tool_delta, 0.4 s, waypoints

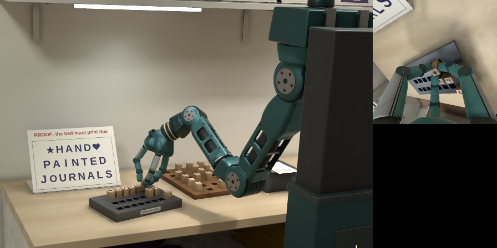R -96 587 1809, -33 94 -11, 88 26 -40, 18, tips 0 -17 152, 15 8 152, -15 9 152. Base. Camera 649, 1 22 98, 100 -5 0

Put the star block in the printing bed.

R502504503497501501485t500506498i493496497m508495496 B500500500
